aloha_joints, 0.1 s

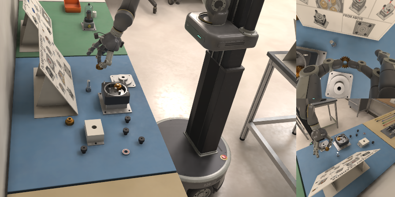R joints 18 42 9 122 16 -8 64, 605 -78 120, 41 -1 -91, 2 -100 2, 13, tips 0 -20 159, 30 95 176, 0 16 160, -30 104 173. Torso joints 886. Base. Camera 1038 1364 1044, -37 -72 -59, -92 37 12
[0.316, 0.728, 0.161, 2.125, 0.277, -0.146, 1.118, 0.09, 0.000, -0.020, 0.159, 0.030, 0.095, 0.176, 0.000, 0.016, 0.160, -0.030, 0.104, 0.173, 0.886, 0.000, 0.000, 0.000]

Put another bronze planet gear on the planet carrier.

[0.138, 0.677, 0.094, 2.148, 0.380, -0.122, 1.135, 0.00, 0.000, -0.010, 0.153, 0.030, 0.096, 0.176, 0.000, 0.002, 0.152, -0.030, 0.108, 0.170, 0.884, 0.000, 0.000, 0.000]
